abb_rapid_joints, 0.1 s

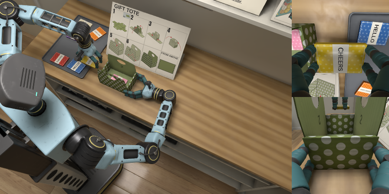R joints 36 32 -42 73 126 -82 -2, 463 -58 833, -25 95 -17, 97 25 0, 103, tips 18 -58 131, 19 61 131, -19 60 132, -19 -58 132. L joints 116 51 -112 120 -77 82 170, 401 175 902, -1 2 -100, -26 97 2, 84, tips 19 50 131, 19 -50 131, -19 -50 131, -19 50 131. Torso joints 603. Base. Camera 68 -490 1929, 32 27 -91, 66 -75 1
T_ROB_R: MoveAbsJ [36.4,32.2,-42.3,72.7,126.3,-81.6,-2.1], vmax, fine, tool0;
T_ROB_R: g_MoveTo 103.1;
T_ROB_R: Set_thumb [18.1,-58.3,131.4];
T_ROB_R: Set_index [18.6,61.0,131.2];
T_ROB_R: Set_middle [-18.6,60.2,131.7];
T_ROB_R: Set_ring [-18.6,-58.2,131.7];
T_ROB_L: MoveAbsJ [116.1,51.0,-112.4,120.3,-77.0,81.6,169.8], vmax, fine, tool0;
T_ROB_L: g_MoveTo 83.7;
T_ROB_L: Set_thumb [18.6,50.2,131.1];
T_ROB_L: Set_index [18.6,-49.6,131.3];
T_ROB_L: Set_middle [-18.6,-49.6,131.3];
T_ROB_L: Set_ring [-18.6,50.2,131.3];
Set_torso [603.3];
Set_base [0.0,0.0,0.0];

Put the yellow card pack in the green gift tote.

T_ROB_R: MoveAbsJ [36.3,32.1,-42.3,72.5,126.3,-81.7,-2.4], vmax, fine, tool0;
T_ROB_R: g_MoveTo 88.1;
T_ROB_R: Set_thumb [19.2,-25.3,133.4];
T_ROB_R: Set_index [19.6,15.0,132.2];
T_ROB_R: Set_middle [-19.6,19.2,132.7];
T_ROB_R: Set_ring [-17.6,-20.2,131.9];
T_ROB_L: MoveAbsJ [119.4,35.6,-116.1,112.7,-70.6,74.4,173.7], vmax, fine, tool0;
T_ROB_L: g_MoveTo 69.0;
T_ROB_L: Set_thumb [18.6,39.3,132.1];
T_ROB_L: Set_index [18.6,-30.8,131.3];
T_ROB_L: Set_middle [-18.6,-30.7,131.3];
T_ROB_L: Set_ring [-18.6,31.4,131.3];
